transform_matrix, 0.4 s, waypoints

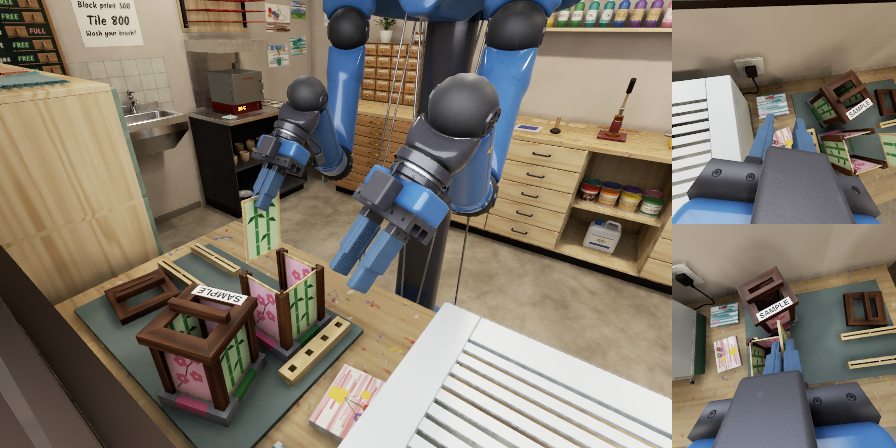R 592 -45 303, 65 0 -76, 0 -100 0, 6. L 702 244 339, 60 -23 -76, -36 -93 1, 28. Base. Camera 979 434 590, -69 -53 -49, -61 79 0
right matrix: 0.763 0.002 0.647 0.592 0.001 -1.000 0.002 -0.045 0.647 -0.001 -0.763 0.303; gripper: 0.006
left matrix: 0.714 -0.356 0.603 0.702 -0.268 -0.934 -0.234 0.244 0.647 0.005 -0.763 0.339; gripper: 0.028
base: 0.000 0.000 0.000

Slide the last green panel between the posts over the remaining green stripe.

right matrix: 0.763 0.001 0.646 0.595 0.000 -1.000 0.002 -0.045 0.646 -0.001 -0.763 0.292; gripper: 0.000
